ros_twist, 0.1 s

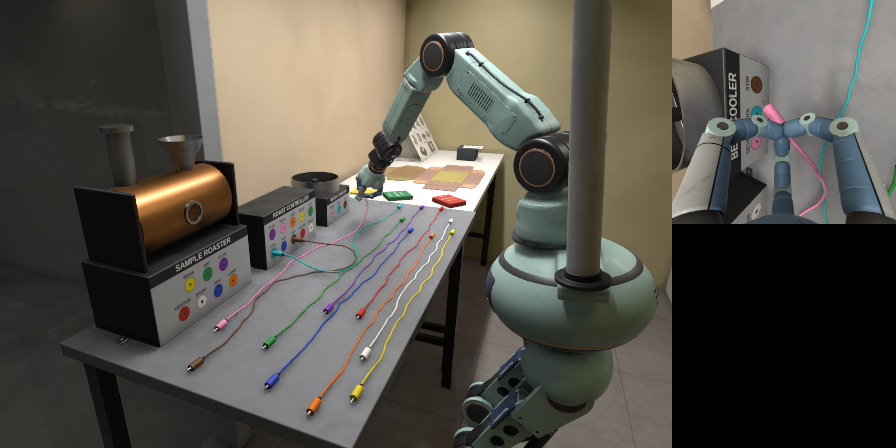R 556 -366 95, 47 -36 -81, -68 44 -59, 1, tips 0 -9 130, 8 3 133, -8 2 133. Base. Camera 4 1033 534, 40 -85 -34, -91 -42 -1

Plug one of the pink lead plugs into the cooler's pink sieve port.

twist: {linear: {x: -0.023, y: 0.088, z: -0.033}, angular: {x: 0.02, y: 0.01, z: 0.72}}
gripper: {position: 0.000}
thumb: {thumb_x: 0.000, thumb_y: 0.000, thumb_z: 0.000}
index: {index_x: 0.000, index_y: 0.000, index_z: 0.000}
middle: {middle_x: 0.001, middle_y: -0.010, middle_z: -0.004}
cmd_vel: {linear: {x: 0.000, y: 0.000}, angular: {z: 0.00}}
